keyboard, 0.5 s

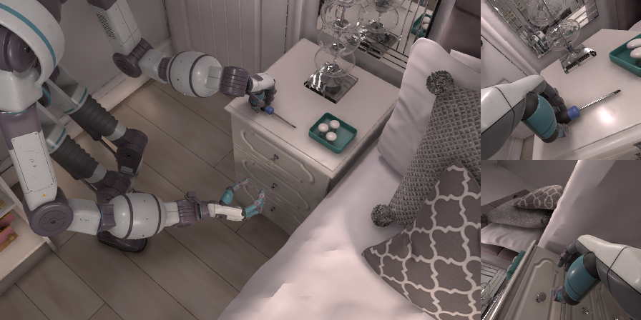R 2 1462 888, 65 -1 76, 75 17 -64, 49, tips 21 23 153, 33 92 154, 9 93 155. L 42 1326 1154, 2 100 7, -59 7 -80, 29, tips 20 -31 153, 33 -79 155, 9 -82 154. Base. Camera 2018, -2 82 57, 100 3 0

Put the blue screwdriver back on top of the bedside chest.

R> x1 L> a25 r74 s21 z22 thumb 1 9 0 index 1 -14 0 middle 0 -12 0
